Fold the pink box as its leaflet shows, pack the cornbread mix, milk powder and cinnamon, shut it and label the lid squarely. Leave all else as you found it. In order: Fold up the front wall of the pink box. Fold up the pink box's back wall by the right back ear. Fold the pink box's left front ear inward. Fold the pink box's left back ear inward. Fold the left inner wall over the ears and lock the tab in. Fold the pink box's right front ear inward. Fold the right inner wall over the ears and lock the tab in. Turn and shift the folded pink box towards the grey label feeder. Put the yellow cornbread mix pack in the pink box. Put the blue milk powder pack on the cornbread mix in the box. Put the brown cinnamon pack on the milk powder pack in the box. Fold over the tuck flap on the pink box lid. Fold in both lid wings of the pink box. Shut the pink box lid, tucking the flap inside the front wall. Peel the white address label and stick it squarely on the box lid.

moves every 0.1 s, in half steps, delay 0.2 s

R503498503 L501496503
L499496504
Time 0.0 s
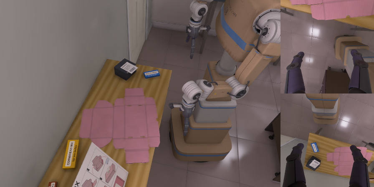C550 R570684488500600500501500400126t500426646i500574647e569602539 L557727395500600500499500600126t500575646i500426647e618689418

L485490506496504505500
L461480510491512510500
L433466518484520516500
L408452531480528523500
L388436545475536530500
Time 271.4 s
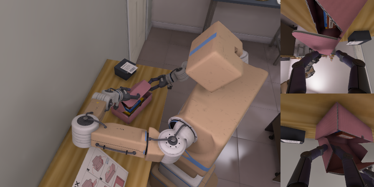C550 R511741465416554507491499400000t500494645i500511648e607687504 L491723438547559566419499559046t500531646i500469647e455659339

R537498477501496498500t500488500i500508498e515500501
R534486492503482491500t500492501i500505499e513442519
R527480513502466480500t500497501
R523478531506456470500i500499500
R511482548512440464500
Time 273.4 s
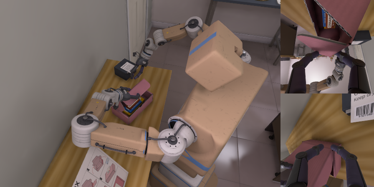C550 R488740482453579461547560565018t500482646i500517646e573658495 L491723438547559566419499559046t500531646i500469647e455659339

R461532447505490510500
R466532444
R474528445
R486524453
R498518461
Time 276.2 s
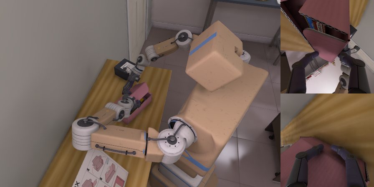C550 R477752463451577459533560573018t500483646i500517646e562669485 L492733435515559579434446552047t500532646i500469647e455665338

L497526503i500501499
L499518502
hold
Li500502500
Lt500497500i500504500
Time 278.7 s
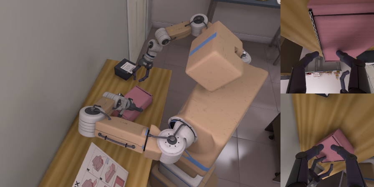C550 R501732475461587471592537487018t500482646i500517646e582653499 L496747431539579548423499564046t500532646i500469646e458662351

R568466510465578453500
R543480504478548470500
R517492499492518487500
hold
hold
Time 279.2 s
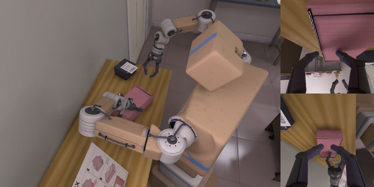C550 R514726478472591468577501436018t500482646i500517646e588650502 L496747431539579548423499564046t500532646i500469646e458662351

hold
hold
R501498496
hold
R501498496
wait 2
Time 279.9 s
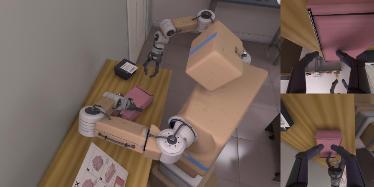C550 R514727477473591468577500436018t500482646i500517646e587650502 L496747431539579548423499564046t500532646i500469646e458662351

hold
R500500513495534503500t500496500i500504500 L503486497t500495500i500504500
R499502529491566508500 L501464496498498499500
R499500535491578510500 L490442491497490501500t500495500i500504500
R499500534491578510500 L474434477492480504500t500495500i500504500e497446472
R498502533491580510500 L456424462488468504500t500495500i500504500e499432460
R496502532491580510500 L444418454485458506500t500495500i500504500
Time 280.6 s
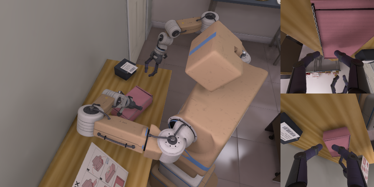C550 R513727484456587479541498409025t500479646i500521646e598656506 L494740430536580548420500560037t500527646i500473646e457654346

R494500532491580510500 L438418452485454508500t500495500i500504500
R496502532488578511500 L444424454485458508500t500495500i500504500
R496504532479570520500e515518505 L465450472490472505500t500495500i500504500
R496504530471560530500 L490482491t500495500i500504500
R499504529463554541500 L501496498t500495500i500504500
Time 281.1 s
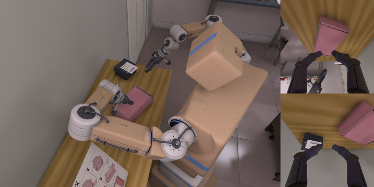C550 R511728494443581508470488405026t500478646i500521646e602661507 L479720418513588547404500527023t500519646i500479646e459638335

R501502528460548546500 Lt500495500i500504500
R502502526459546548500 Lt500495500i500504500
R498502525458546549500 Lt500495500i500504500
R496502524458546549500 L501498498t500495500i500504500
R498502525460548550500e522558484 Lt500495500i500504500
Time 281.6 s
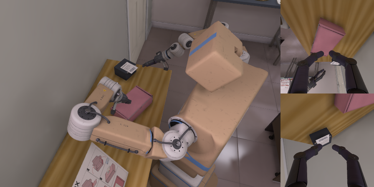C550 R510729502421559516444441442026t500478646i500521646e619676508 L478719418512588546403500525010t500511646i500484646e459638335

R498504525460548550500e506560481 Lt500499500i500501500
R496504524460546550500e489570477 Lt500492496i500513495
R494504523460548550500e475576473 Lt500498500i500504500
R495502522463546547500 Li500503501
R498500512478528529500 Li500502501
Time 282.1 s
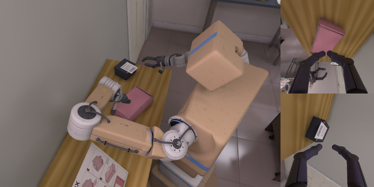C550 R508731510412530537466406495026t500478646i500521646e621692502 L478719418512588546403500525000t500505645i500491645e459638335

R499498502494510513500 Li500504500
Li500505500
Lt500487493i500518491
R501498496 Lt500491496i500512494
Lt500496498i500505497
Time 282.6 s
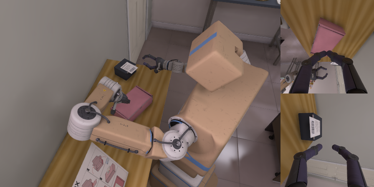C550 R508731513415521548484402513026t500478646i500521646e618699499 L478719418512588546403500525000t500506647i500492647e459638335

R496510492501492503500 Li500504498
R490532486503478509500 Li500504498
R487550483504466512500 Lt500497498
R485554480504462512500
R485552480503464511500
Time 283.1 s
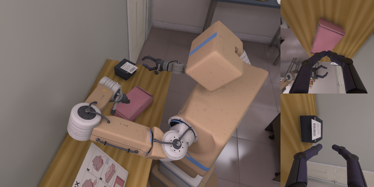C550 R506736511409516539487401510026t500478646i500521646e618701498 L478719418512588546403500525000t500505646i500492647e459638335

R484546484503468511500 Lt500497499i500504498
R480534489501476509500
R476514496501488504500 Lt500498499
R474502502
R471498505500498500500
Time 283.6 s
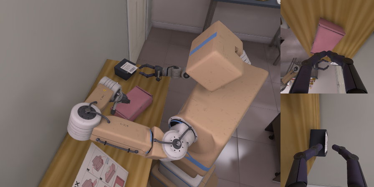C550 R501748507401506513494400505026t500478646i500521646e612707494 L478719418512588546403500525000t500505646i500492646e459638335

R470498507
R472496508
R477498505
hold
hold
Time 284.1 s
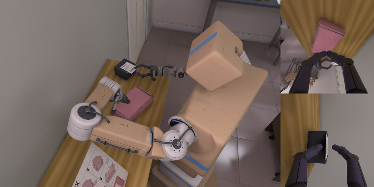C550 R493749509401506511495400505026t500478646i500521646e604709492 L478719418512588546403500525000t500505646i500492646e459638335

hold
hold
hold
R497498503t500506500i500495500
R493500508
R496500505
